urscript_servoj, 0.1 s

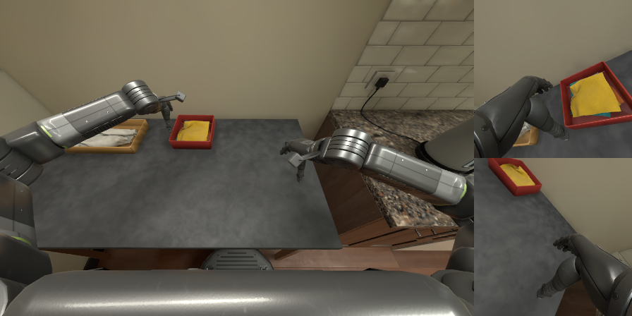R joints 51 61 -57 136 46 -78 53, 380 -187 145, 0 0 -100, 96 28 0, 96, tips 15 -12 123, 21 106 124, 4 106 126, -12 107 122, -28 102 103. L joints 78 50 -81 95 42 -68 65, 594 280 168, 14 3 -99, -96 -22 -14, 96, tips 15 12 123, 21 -106 124, 4 -107 125, -13 -107 122, -28 -104 103. Torso joints 370. Base. Head 0 53. Camera 68 0 594, 60 0 -80, 0 -100 0
servoj([0.8884, 1.0560, -1.0027, 2.3664, 0.8034, -1.3566, 0.9177]) # right
rq_move(0) # right
set_thumb([0.015, -0.012, 0.123]) # right
set_index([0.021, 0.106, 0.124]) # right
set_middle([0.004, 0.106, 0.126]) # right
set_ring([-0.012, 0.107, 0.122]) # right
set_little([-0.028, 0.102, 0.103]) # right
servoj([1.3597, 0.8758, -1.4073, 1.6616, 0.7338, -1.1847, 1.1415]) # left
rq_move(0) # left
set_thumb([0.015, 0.012, 0.123]) # left
set_index([0.021, -0.106, 0.124]) # left
set_middle([0.004, -0.107, 0.125]) # left
set_ring([-0.013, -0.107, 0.122]) # left
set_little([-0.028, -0.104, 0.103]) # left
set_torso([0.370])
set_base([0.000, 0.000, 0.0000])
set_head([0.0005, 0.9182])

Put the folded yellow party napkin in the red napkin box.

servoj([0.9043, 1.0779, -0.9818, 2.3724, 0.8382, -1.3680, 0.9189]) # right
set_index([0.021, 0.106, 0.125]) # right
set_middle([0.004, 0.106, 0.125]) # right
set_ring([-0.012, 0.106, 0.122]) # right
set_little([-0.028, 0.104, 0.102]) # right
servoj([1.3569, 0.9367, -1.3947, 1.7601, 0.7330, -1.2517, 1.1891]) # left
set_index([0.021, -0.106, 0.125]) # left
set_ring([-0.013, -0.107, 0.121]) # left
set_base([0.000, 0.000, -0.0001])
